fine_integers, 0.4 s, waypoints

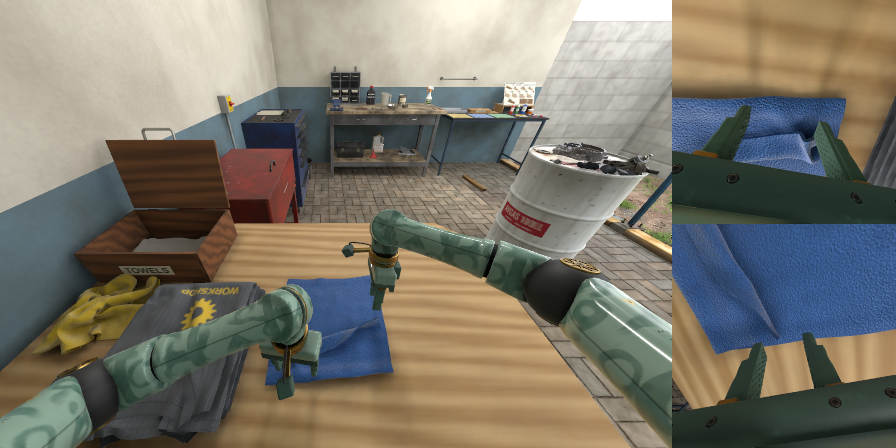R 514 -104 891, -17 5 -98, 99 -1 -17, 40. L 367 87 849, -1 1 -100, 14 99 1, 70. Base. Head 0 36. Camera 151 0 1396, 81 0 -59, 0 -100 0
51355,-10378,89134,-21192,-20959,1225,4019,36704,8740,84906,-2229,-31259,-101,6956,0,0,0,7,6281

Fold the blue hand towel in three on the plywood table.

51366,-10382,89120,-21191,-20942,1245,4019,39580,8869,82499,-2218,-31263,-88,6956,-1,6,0,17,6283
